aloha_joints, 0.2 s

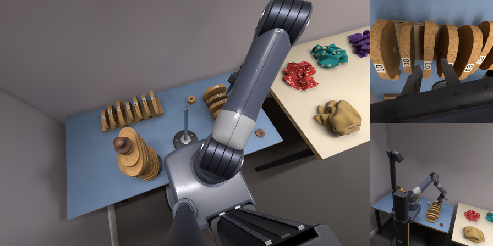R joints 44 57 82 8 56 17, 390 -283 162, -9 26 -96, -92 -39 -2, 39. Torso joints 573. Base. Camera -2 132 876, 40 -14 -91, -33 -94 0
[0.771, 0.997, 1.428, 0.147, 0.970, 0.295, 0.35, 0.573, 0.000, 0.000, 0.000]

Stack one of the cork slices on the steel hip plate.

[0.817, 1.056, 1.338, 0.214, 1.075, 0.351, 0.35, 0.573, 0.000, 0.000, 0.000]
